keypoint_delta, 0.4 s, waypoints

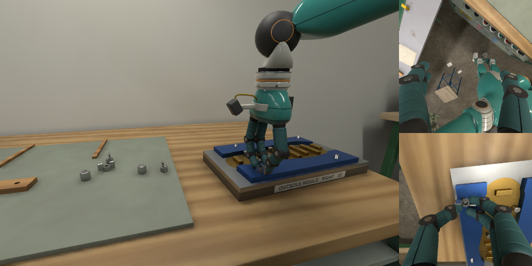R 131 166 356, 0 100 0, -28 0 96, 7, tips 0 -13 145, 12 14 147, -12 7 144. L -387 -251 -177, 0 100 0, 70 0 72, 126, tips 0 75 145, 12 -74 147, -12 -74 147. Base. Head -46 16. Camera 1067, 0 28 96, 100 0 0

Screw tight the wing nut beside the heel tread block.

R501500500491500495509499506t500501500i500497499m500505502 L500500500 B500500500
